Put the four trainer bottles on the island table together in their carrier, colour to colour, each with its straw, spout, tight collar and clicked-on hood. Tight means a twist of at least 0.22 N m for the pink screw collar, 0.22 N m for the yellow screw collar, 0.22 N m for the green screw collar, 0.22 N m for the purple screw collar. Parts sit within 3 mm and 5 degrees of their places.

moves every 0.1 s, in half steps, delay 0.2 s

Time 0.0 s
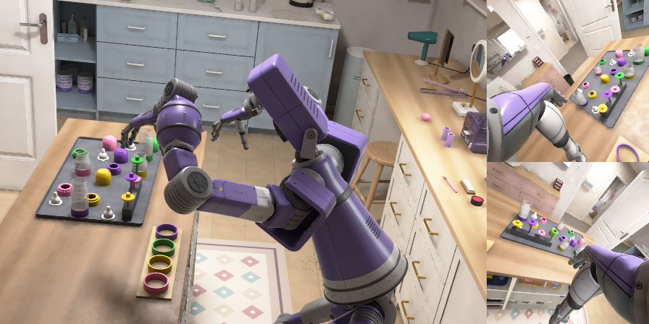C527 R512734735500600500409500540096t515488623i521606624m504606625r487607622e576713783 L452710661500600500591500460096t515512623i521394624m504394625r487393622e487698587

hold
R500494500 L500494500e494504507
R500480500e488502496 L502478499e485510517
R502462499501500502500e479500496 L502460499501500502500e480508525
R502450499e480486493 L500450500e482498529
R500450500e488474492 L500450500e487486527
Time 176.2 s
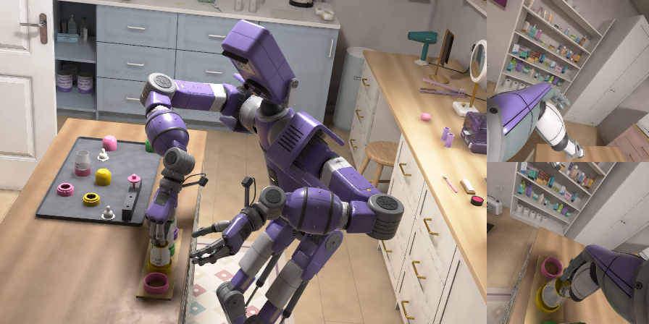C527 R469761626500600500460500409011t515533625i524557625m506560626r490543556e453688715 L495726570409542495494500600080t515501624i524406625m506406625r490459566e611713601

R499418503t500484500i500518500m500515500r500499505
R498402510t500489500m500511500r500499505e508442525
R486408534500502500500r500499505e500444548
R472428559499508498500r500499504e490458569
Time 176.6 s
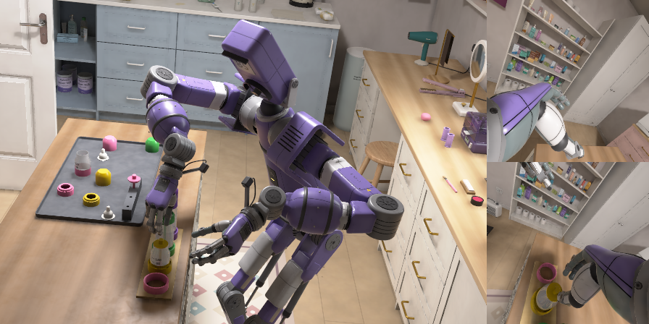C527 R468745627500600500459500409042t515519625i524575625m506575626r490541562e454679719 L495726570409542495494500600080t515501624i524406625m506406625r490459566e611713601

R461458583499518498500e484472582
R457488596502526499500e484484587
R454510603502528499500e485494590
R455520601502526499500
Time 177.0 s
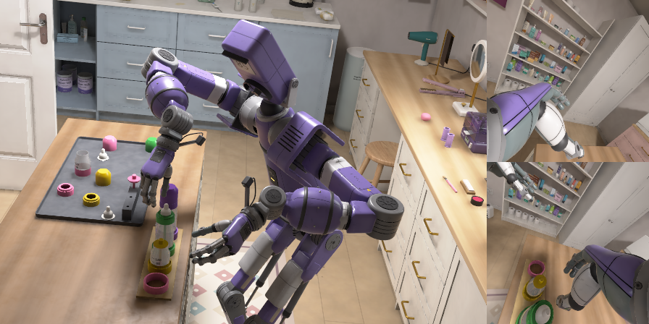C527 R461735644500600499449500414046t515517624i524577625m506577625r490540566e451673736 L495726570409542495494500600080t515501624i524406625m506406625r490459566e611713601

R455524601502526499500
R454524599503524501500
R454524599501522502500e501516592
R455526601500522500500e507520596
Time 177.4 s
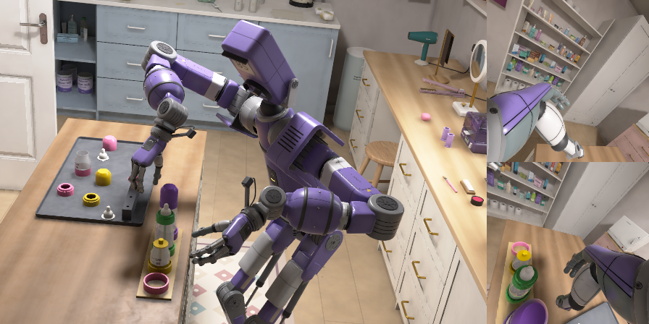C527 R451740666500600500433500426046t515517624i524577625m506577625r490540566e449675756 L495726570409542495494500600080t515501624i524406625m506406625r490459566e611714601

R455526601502522499500e512526592
R454524599502522499500e517536593
R453524602502522499500e525538598
R455526601502520499500e532542593
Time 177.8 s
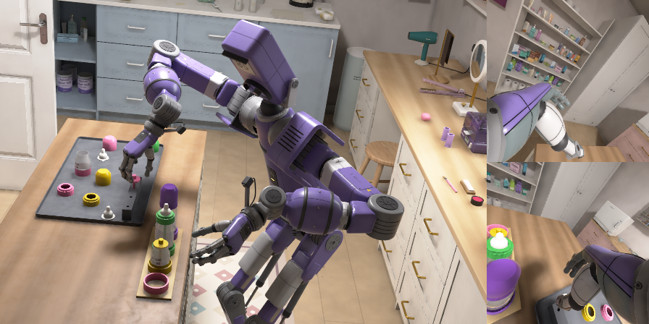C527 R442745688500600499422500438046t515517624i524577625m506577625r490540566e451682777 L495726570409542495494500600080t515501624i524406625m506406625r490459566e611713601

R456524598501520502500e537552591
R455524601501520502500e545560588
R455524601502522499500e549554577
R455524601502526499500e551544566
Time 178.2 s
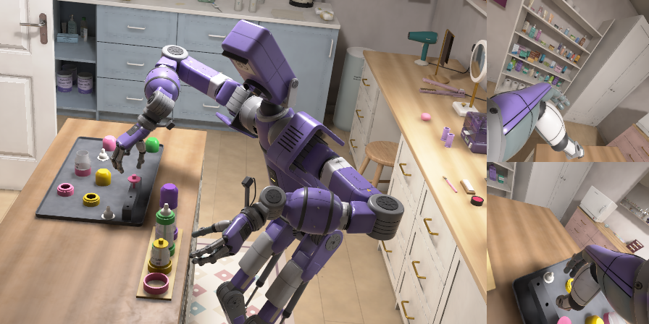C527 R431751712500600499412499452046t515517624i524577625m506577625r490540566e460693797 L495726570409542495494500600080t515501624i524406625m506406625r490459566e611714601

R456524598500526500500
R454524599500526500500
R455524601502526499500
R455524601503526501500
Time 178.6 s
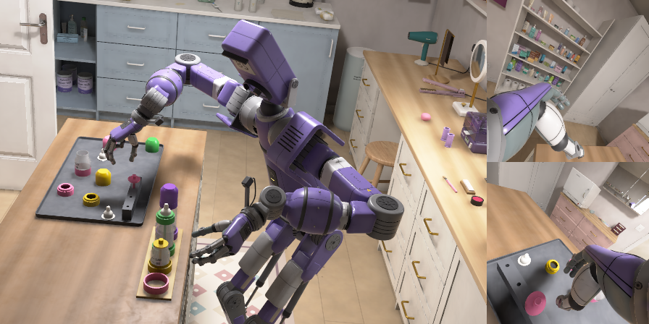C527 R422756731500600499405500468046t515517624i524577625m506577625r490540566e472702811 L495726570409542495494500600080t515501624i524406625m506406625r490459566e611713601

R455524601501526502500
R455524601500524500500
R454524599500524500500e538524519
R454524599501524502500e530524514
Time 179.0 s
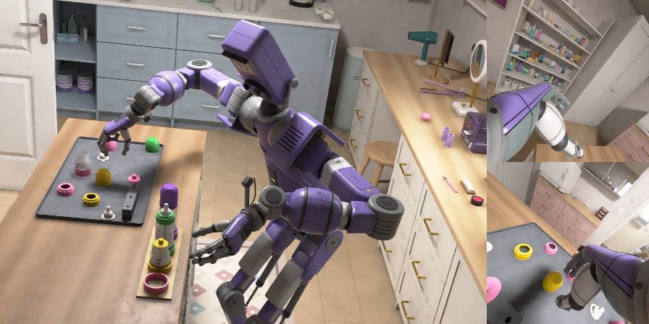C527 R413761754500600499401500486046t515517624i524577625m506577625r490540566e482708818 L495726570409542495494500600080t515501624i524406625m506406625r490459566e611713601

R453524602501524502500
R456524598502522499500
R460522592502522499500
R464518580501518502500
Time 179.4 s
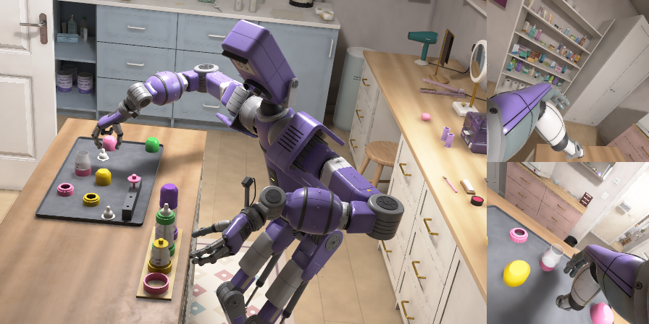C527 R402767778501600500400501506046t515517624i524577625m506577625r490540566e487712820 L495726570409542495494500600080t515501624i524406625m506406625r490459566e611713601

R474514556501514502500
R484508535501508502500
R493502516501504502500
R498500505
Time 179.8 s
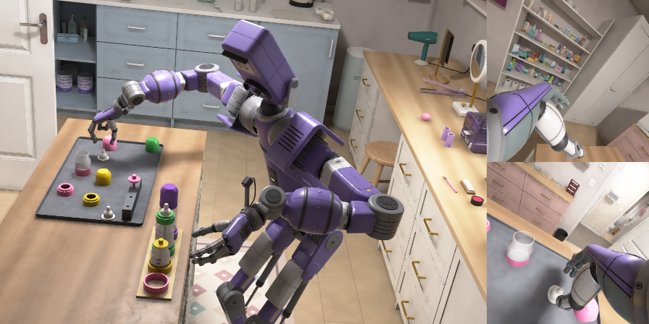C527 R397770788500600500401500514046t515517624i524577625m506577625r490540566e488711821 L495726570409542495494500600080t515501624i524406625m506406625r490459566e611713601

hold
hold
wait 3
R501520497t500506500i500495500m500495500
R501542497
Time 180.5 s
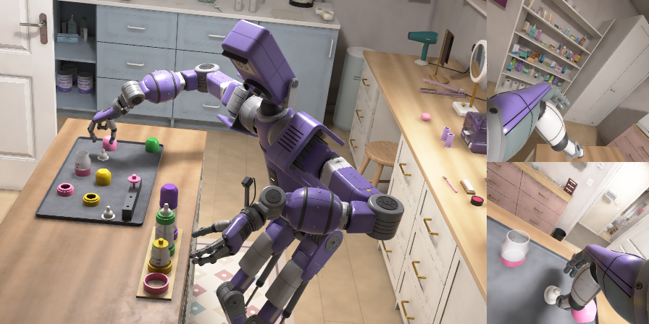C527 R397770789500600500401500515046t515517624i524577625m506577625r490540566e488711821 L495726570409542495494500600080t515501624i524406625m506406625r490459566e611713601

R500554500i500495500m500495500
R501556502t500504500i500495500m500495500
R500546500t500504500i500495500m500495500
R500532500500500500500i500495500m500495500
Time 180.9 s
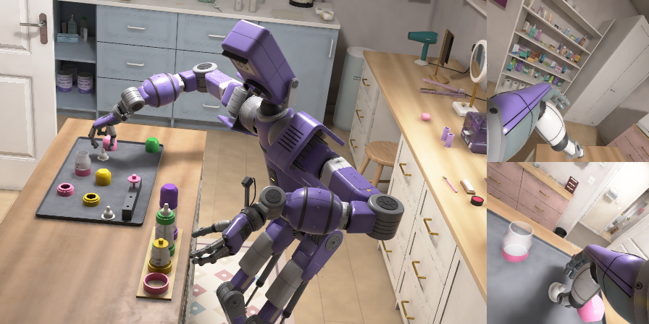C527 R397779789500600500401500515035t515522624i524572625m506572625r490540566e485710819 L495726570409542495494500600080t515501624i524406625m506406625r490459566e611713601

R500518500t500504500i500495500m500495500
Rt500504500i500495500m500495500
Rt499504500i500495500m500495500
Rt499499500i500495500m500500499
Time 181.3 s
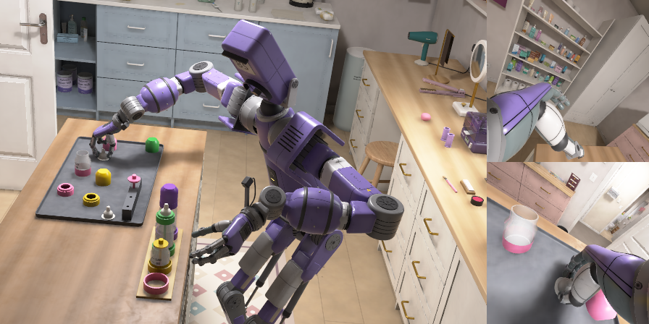C527 R397785789500600500401500515025t516526624i524566625m506566626r490540566e484710819 L495726570409542495494500600080t515501624i524406625m506406625r490459566e611713601

Ri500495500m500501499
Rt500507499i499499500m500496499
Rt501513497i499498499m500494499r500500498
Rt502511498i499500499m500495499r500500497
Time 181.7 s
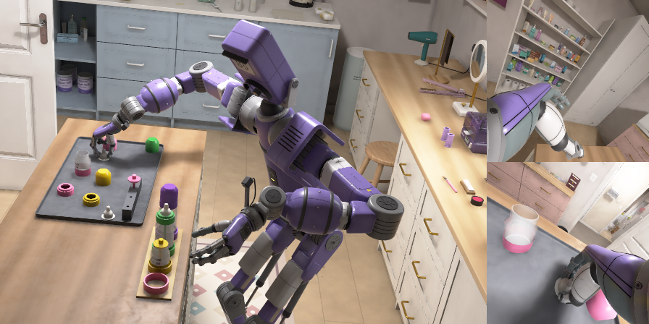C527 R397785789500600500401500515024t515525625i524561626m506566625r490540566e484710819 L495726570409542495494500600080t515501624i524406625m506406625r490459566e611713601

R500496500t501511497i499497498m500494498
R501474497r500500497
R504450488i500495499r500500497
R515436463500494500500m499494498
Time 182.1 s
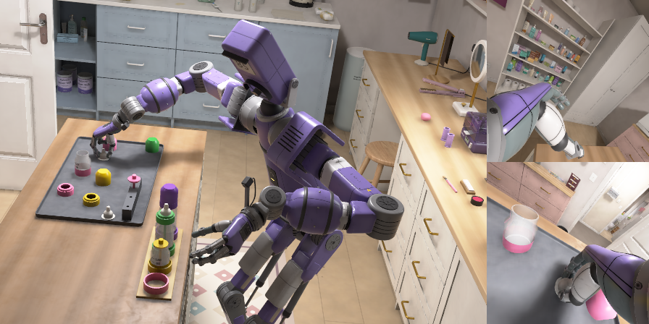C527 R397782789500600500401500515021t516528624i523563625m507565626r490540562e485710819 L495726570409542495494500600080t515501624i524406625m506406625r490459566e611713601

R529432438500486500500i500496499r500500497
R536440420502482499500i499496499
R541452410501480497500t500512497i499495498m500493497r500501497
R541458405499480498500t500513497m500492497
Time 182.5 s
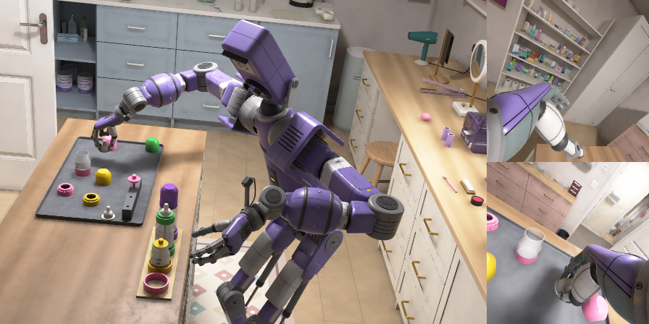C527 R401770779499600500400499508021t516528624i524562625m506565626r490540559e487710820 L495726570409542495494500600080t515501624i524406625m506406625r490459566e611713601

R542460403499480498500
R544460402499480498500r500501499
R544460402500482500500
R543460404500482500500
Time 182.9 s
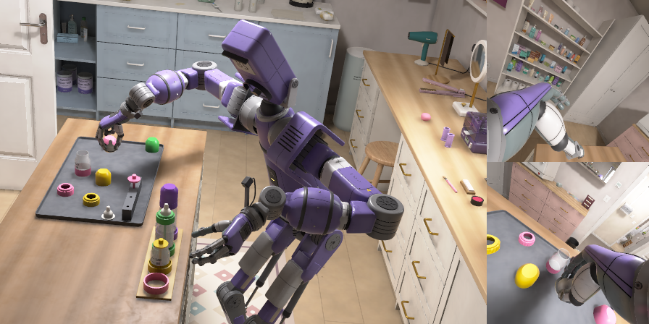C527 R410761759500600500400500494021t516528624i524562625m506565625r490541557e482708818 L495726570409542495494500600080t515501624i524406625m506406625r490459566e611713601

R543460404499480498500r500501499
R541460405499480498500
R542462403500480500500
R544466402500482500500
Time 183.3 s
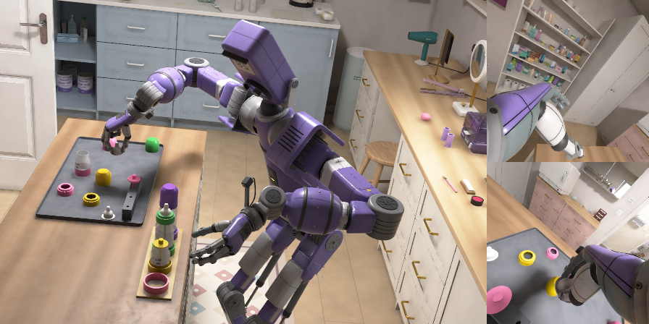C527 R420752738500600500402500479021t516528624i524562625m506565625r490543556e472703811 L495726570409542495494500600080t515501624i524406625m506406625r490459566e611713601

R545468399499482498500e444460437 Le500500500
R544472402499482498500e446458432
R544474402500482500500e449458424
R545476399500480500500e452460416
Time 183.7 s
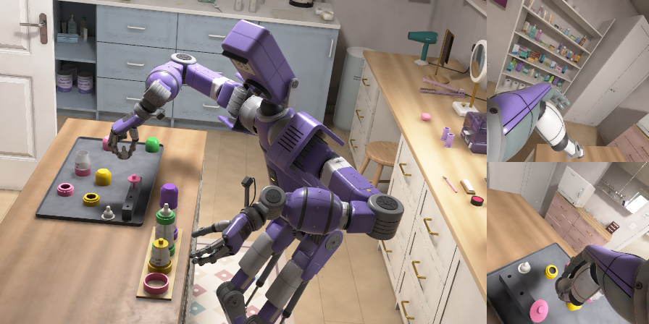C527 R429744716500600500406500466021t516528624i524562625m506565625r490543556e460695798 L495726570409542495494500600080t515501624i524406625m506406625r490459566e611713601

R544476397498478501500e459464415
R544480397497478499500e466464412
R543486400499478498500
R546488401500478500500
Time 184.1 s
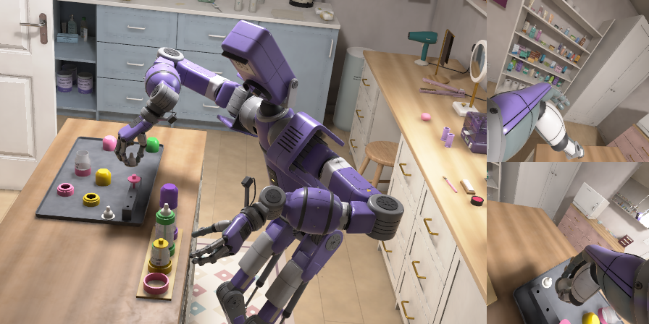C527 R439739694500600500412500452021t516528624i524562625m506565625r490543556e451687779 L495726570409542495494500600080t515501624i524406625m506406625r490459566e611713601

R547488398500478500500
R546490397498478501500e491478400
R545492399498480501500
R545492399497480499500
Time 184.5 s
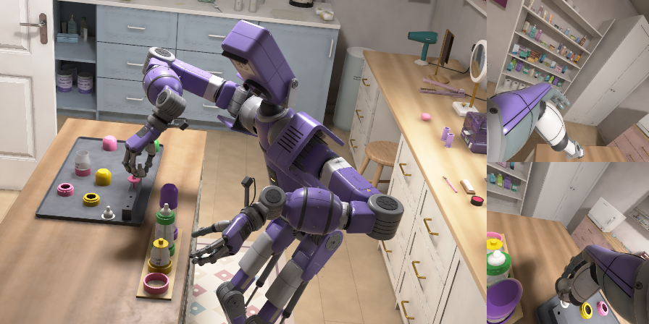C527 R448737672500600501421501438021t516528624i524562625m506565625r490543556e447682757 L495726570409542495494500600080t515501624i524406625m506406625r490459566e611713601

R545494399499480498500
R547494398498480501500e515494405
R545498399498480501500e521496409
R544510402498476501500e521510414
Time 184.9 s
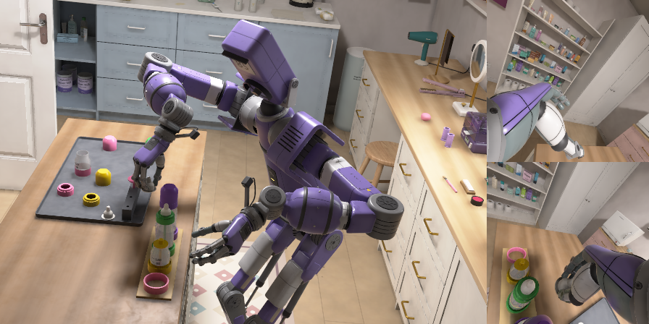C527 R458735650501600501431501427021t516528624i524562625m506565625r490543556e448680736 L495726570409542495494500600080t515501624i524406625m506406625r490459566e611713601

R539530410498476501500i499496499m500491496e521522420
R527558435498486501500
R516582461
R508572482
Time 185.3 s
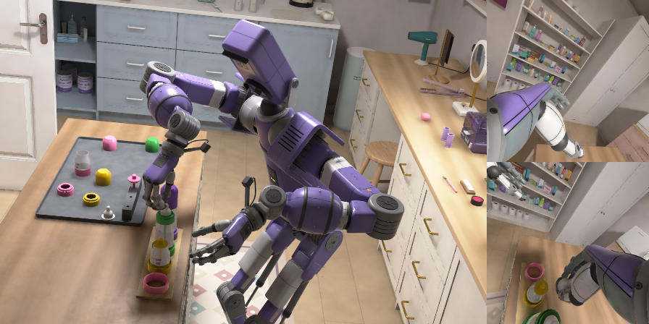C527 R467739629500600501444501417021t516528624i524562625m506564625r490543556e453684718 L495726570409542495494500600080t515501624i524406625m506406625r490459566e611713601

R502554495
R498530501
hold
hold
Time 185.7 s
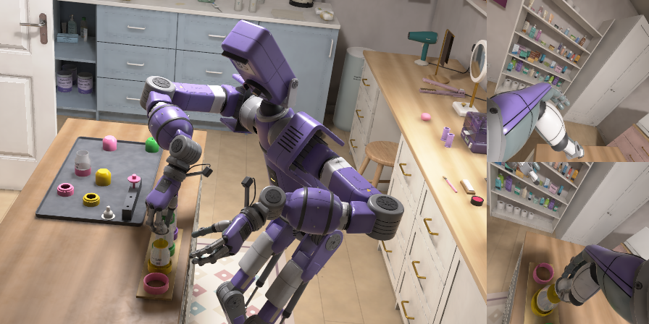C527 R469753625500600500445500417021t516527624i524562625m507564625r490543556e452692715 L495726570409542495494500600080t515501624i524406625m506406625r490459566e611713601

hold
R500500500
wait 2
R500512500
R500524500
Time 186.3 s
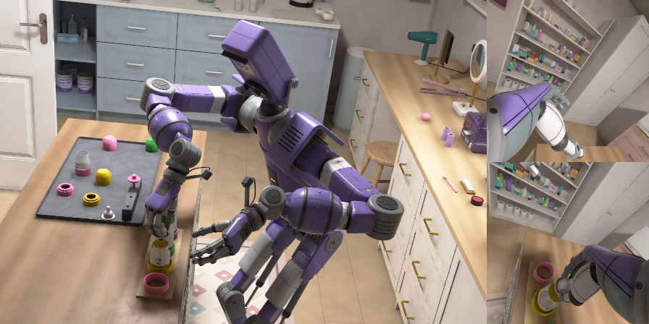C527 R469754626500600500445500417021t516527624i524562625m507564625r490543556e452692715 L495726570409542495494500600080t515501624i524406625m506406625r490459566e611713601

R500528500e500512496
R500524500e501504497
R500522500e499510498
R500518500e499512498
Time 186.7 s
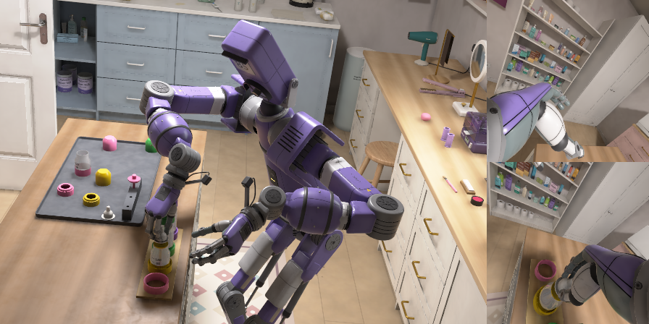C527 R469759626500600500445500417021t516527624i524562625m507564625r490543556e452694714 L495726570409542495494500600080t515501624i524406625m506406625r490459566e611713601

R500510500
hold
hold
hold
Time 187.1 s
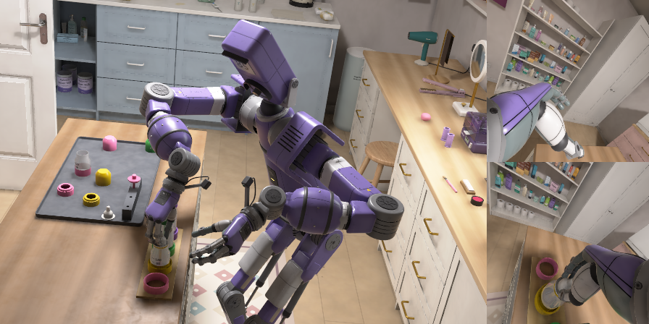C527 R469761626500600500445500417021t516527624i524562625m507564625r490543556e452695714 L495726570409542495494500600080t515501624i524406625m506406625r490459566e611713601

R500498500t499510498i500497500m499494498
R500496500t500503499i500499500m500498499
Rt500499500i500501500m500501500
Rt500499500i500502500
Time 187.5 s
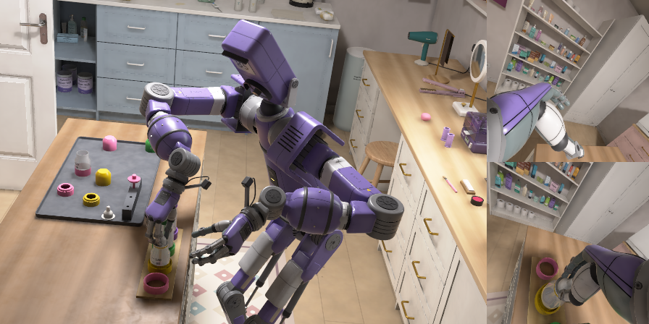C527 R469761626500600500445500417021t515527625i524562625m506565625r490543556e452695714 L495726570409542495494500600080t515501624i524406625m506406625r490459566e611713601

Rt500499500i500502500m500502500
R500496500t500498500i500503500m500502500
R500476500t500495500i500507500m500506500r500499502
R500452500t500490500i500512500m500511500r500499505
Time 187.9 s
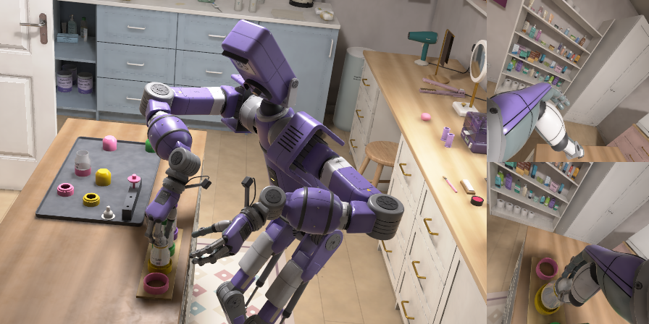C527 R469760626500600500445500417026t515525625i524565625m506567625r490543556e452695714 L495726570409542495494500600080t515501624i524406625m506406625r490459566e611713601

R498426501t500486500i500516500m500515500r500497506
R496412506t500483500i500518500m500517500r500498506e502450516
R480412525i500513500r500499505e494450537
R463432548500498500500i500508500m500507500r500500504e485464558
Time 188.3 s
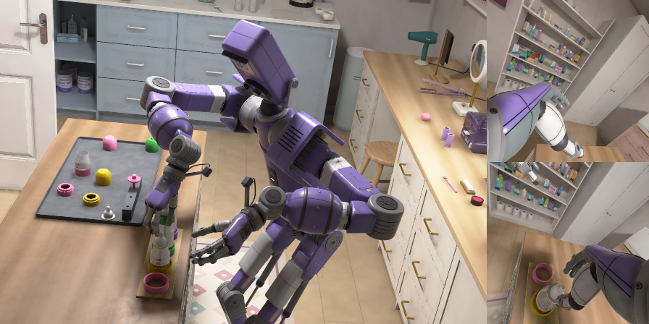C527 R468746626500600500445500417056t515511625i524582626m506582625r490540562e453687716 L495726570409542495494500600080t515501624i524406625m506406625r490459566e611713601

R447466565500496500500e475484580
R437502578502494499500e469510588
R437524578502494499500e472522589
R438534575499494498500e478524589
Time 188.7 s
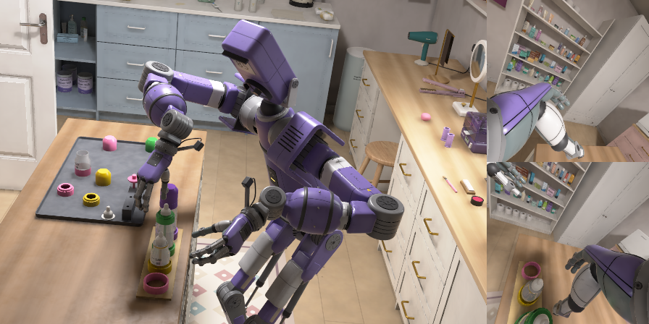C527 R458738639499600500447500415070t515504625i524589626m507589625r490540566e448684732 L495726570409542495494500600080t515501624i524406625m506406625r490459566e611713601

R439542577
R439542577502496499500
R438540575502496499500
R438540575500496500500e502528579
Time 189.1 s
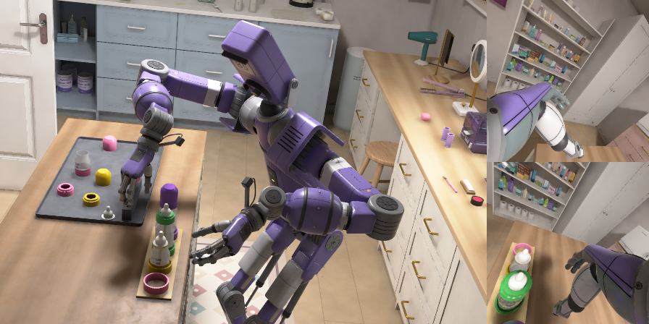C527 R445746656500600500450500413070t515504625i524589626m507589625r490540566e444690752 L495726570409542495494500600080t515501624i524406625m506406625r490459566e611714601

R440540575500496500500e508520577
R437540578500496500500
R439540577500496500500
R439542577500496500500
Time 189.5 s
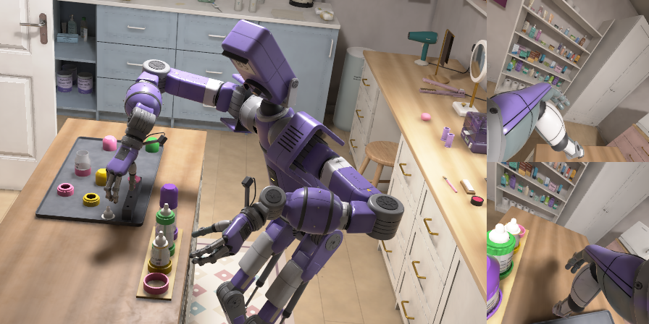C527 R431754673500600500453500412070t515504625i524589626m507589625r490540566e446696769 L495726570409542495494500600080t515501624i524406625m506406625r490459566e611713601

R438542575500494500500
R438540575502494499500
R437540578501496502500e518514543
R440540575501496502500
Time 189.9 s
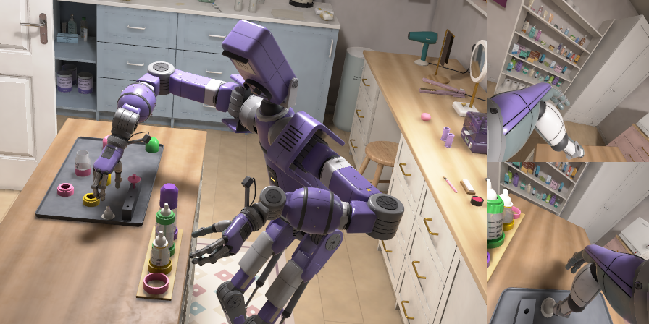C527 R418763689501600500456500410070t515504625i524589626m507589625r490540566e449702781 L495726570409542495494500600080t515501624i524406625m506406625r490459566e611713601

R443538571500496500500
R449534564500496500500
R460526549500496500500
R475514530
